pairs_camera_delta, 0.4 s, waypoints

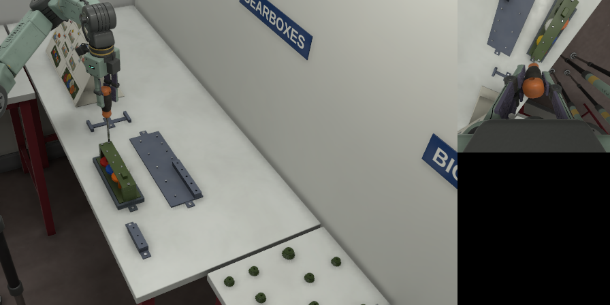R -347 -156 1461, -9 75 66, -50 54 -68, 31. Base. Camera 1921, 9 -75 -66

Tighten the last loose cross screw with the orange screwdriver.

position x=-1 y=+1 z=+0 rotation rx=-4.7 ry=+37.8 rz=+33.4 grip=-29 | base forward=+0 left=+0 turn_left=+0.0
